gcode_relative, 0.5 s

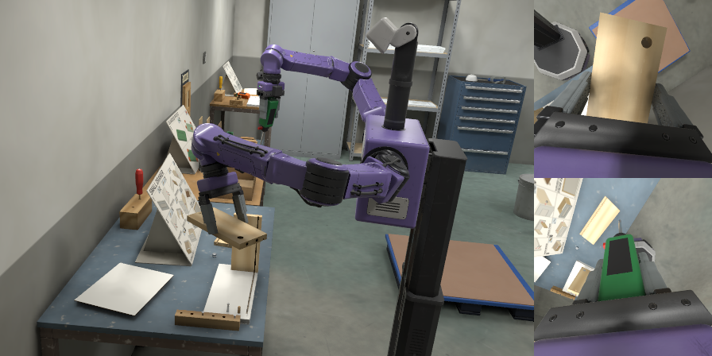R 481 -326 464, 0 0 -100, -63 -77 0, 46. L 439 397 339, -35 23 -91, 56 83 0, 90. Base. Camera 160 1536 878, 15 -93 -33, -98 -19 7

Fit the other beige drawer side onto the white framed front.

T1 G91 G1 X-0.7 Y-1.3 Z0.0 A-0.1 B0.0 C-0.5 S36.1
T2 G91 G1 X1.0 Y-1.3 Z0.1 A0.0 B0.0 C0.0 S79.6
M100 (base) -38.7 -1.9 5.6
